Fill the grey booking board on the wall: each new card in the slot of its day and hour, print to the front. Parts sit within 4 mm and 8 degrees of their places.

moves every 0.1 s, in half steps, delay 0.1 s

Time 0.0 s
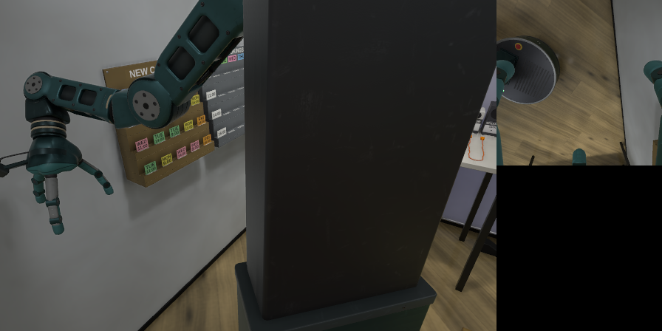C528 R403599384500600500478500597148t500416653i573542653m427542653e462540382

hold
R499496502501504502500t500506500i495497500m505497500
R497490503500510506500t500512500i490494500m510494500
R497480503500518513500i490494500m510494500
R496470505501524517500t500509500i491495500m509495500
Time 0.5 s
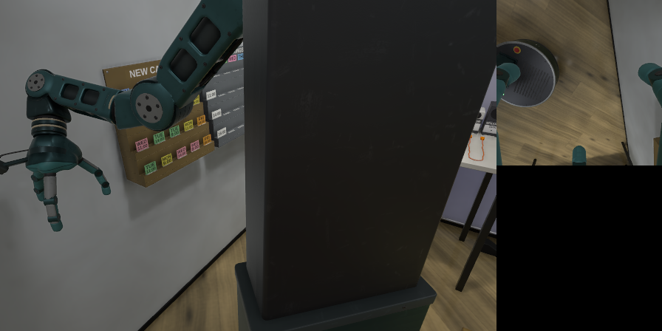C528 R403597385497600500482499598135t500424653i566538653m434538653e464541381

R498460506502528521500t500506500i491495500m509495500
R500456506502530521500t500505500i491495500m509495500
R503456505502530523500t500505500i491495500m509495500
R505456506502528523500t500507500i491495500m509495500
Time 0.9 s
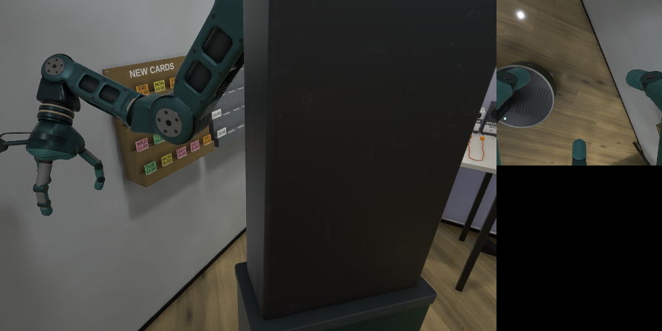C528 R402589386483598504503497600113t500433653i555532653m445532653e472547380

R505454506503528524500t500508500i490495500m510495500
R503452505503528524500t500508500i490494500m510494500
R503454505502528523500t500508500i490494500m510494500
R504454507502528523500t500508500i491495500m509495500
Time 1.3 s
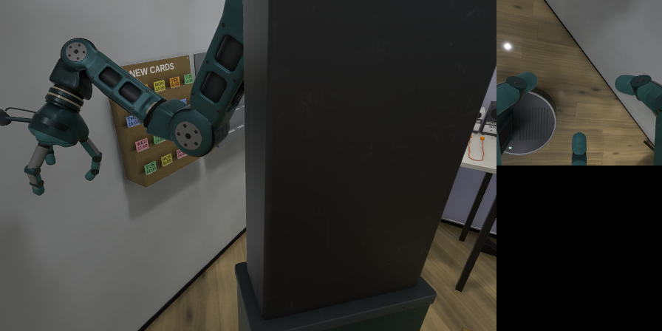C528 R402579387467594510523497597090t500442653i544526653m456526653e480553378

R504454507502528523500t500508500i496497500m504497500
R505454506499528525500t500508500i497498500m503498500
R505454506499528525500
R507454506499528525500t500501499i495497499m505497499
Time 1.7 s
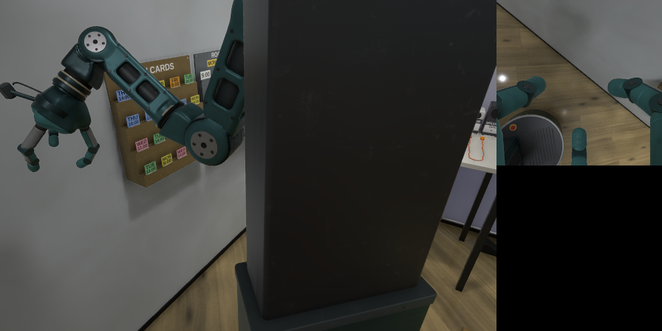C528 R403570389455587518542503591074t500451653i538522653m462522653e487556375

R507454504499526525500t500502500i499499500m501499500
R507454504498526527500i499499500m501499500
R507452506498526527500t500504500i498499500m502499500
R507450506498526527500i501501500m499501500
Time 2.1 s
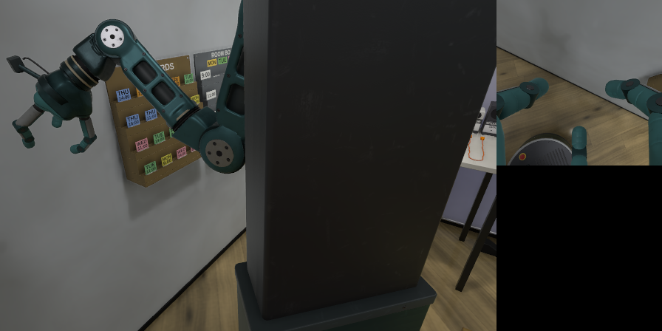C528 R404560390444578527557514581069t500454653i536521653m464521653e494559373

R507450506497526526500t500503500
R507452506497526526500
R506452508496524528500
R506452508498524529500
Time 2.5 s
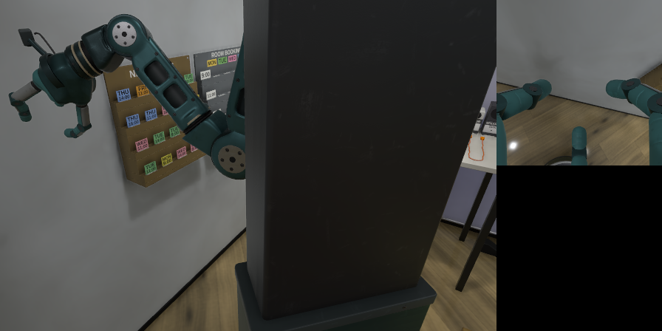C528 R405549392436568536567527569068t500457653i536521653m464521653e499560370

R507456506497520524500
R507464504496516520500
R503478503499510512500
R501490502500504506500
